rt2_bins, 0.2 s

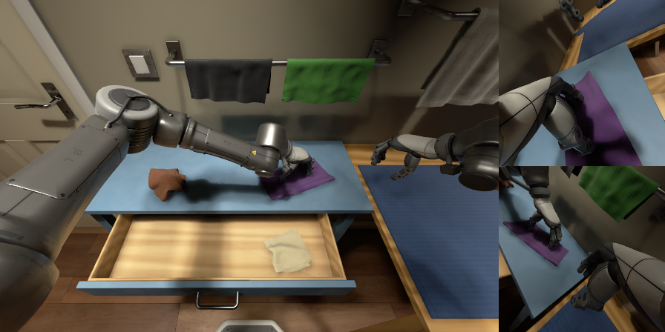R 550 -405 952, 10 5 -99, 88 47 11, 47, tips 13 19 134, 25 82 136, 7 83 135, -11 83 131. L 615 -168 836, 0 -1 -100, -44 90 -1, 85, tips 10 0 133, 25 -102 135, 6 -101 135, -12 -103 132. Base. Head 0 47. Camera 135 -3 1412, 68 0 -73, 0 -100 0

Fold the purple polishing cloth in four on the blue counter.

0 128 128 128 128 128 128 140 128 128 128 128 128 128 128 128 128 128 128 128 130 139 128 128 128 149 46 128 128 128 128 128 128 128 128 128 128 128 128 128 128 128 128 128
